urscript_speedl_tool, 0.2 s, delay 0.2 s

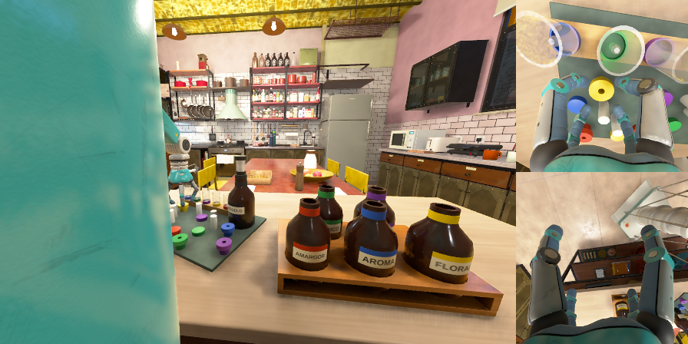R 350 -9 -229, 0 100 0, -51 0 86, 126, tips 0 -73 123, 72 0 123, 0 72 123, -72 0 123. L -292 242 632, 0 100 0, 92 0 40, 53, tips 0 33 123, 33 0 123, 0 -33 123, -33 0 123. Base. Head 59 12. Camera 295, 0 20 98, 100 0 0

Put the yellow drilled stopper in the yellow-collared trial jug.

speedl(in_tool([0.000, 0.000, 0.000, 0.00, 0.00, 0.00]), a=5) # right
rq_move(0) # right
set_thumb([0.000, 0.000, 0.000]) # right
set_index([0.000, 0.000, 0.000]) # right
set_middle([0.000, 0.000, 0.000]) # right
set_ring([0.000, 0.000, 0.000]) # right
speedl(in_tool([0.004, 0.002, 0.013, 0.00, 0.00, 0.00]), a=5) # left
rq_move(148) # left
set_thumb([0.000, 0.000, 0.000]) # left
set_index([0.000, 0.000, 0.000]) # left
set_middle([0.000, 0.000, 0.000]) # left
set_ring([0.000, 0.000, 0.000]) # left
set_base([0.000, 0.000, 0.00])
set_head([0.00, 0.00])
